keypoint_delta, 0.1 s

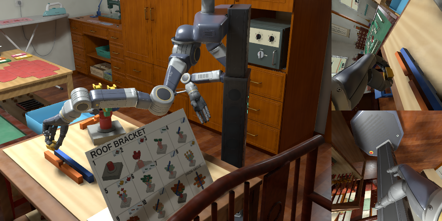R 162 843 1881, 13 13 -98, 38 91 17, 96, tips 15 -12 123, 21 106 124, 4 106 125, -13 107 122, -28 104 102. L -450 687 1280, -30 91 -29, 72 2 -69, 30, tips 14 -24 124, 24 -70 125, 6 -67 125, -9 -41 58, -21 -41 53. Base. Camera 1606, -1 40 92, 100 3 0

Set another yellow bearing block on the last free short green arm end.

R500500500t500500500 L514456540484500514508501497t502486497i499508498m499506498r499499499l500499498 B500500500
